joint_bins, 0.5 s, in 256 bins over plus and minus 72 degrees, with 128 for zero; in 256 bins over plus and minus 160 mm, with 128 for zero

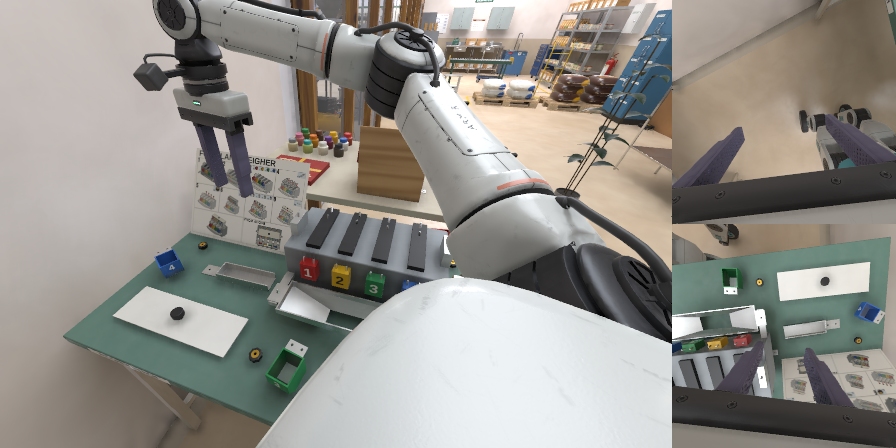R joints 117 41 -104 68 107 -101 -67, 543 -322 1129, 0 0 -100, 100 4 0, 64. L joints 144 77 -120 125 113 -102 48, 321 335 1090, 0 0 -100, 0 -100 0, 128. Torso joints 389. Base. Head -55 37. Camera 120 -71 1372, 46 -65 -60, -82 -58 0

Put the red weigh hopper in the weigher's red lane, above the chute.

138 160 118 149 122 129 190 127 128 128 128 128 128 128 128 255 127 128 128 128 128 128
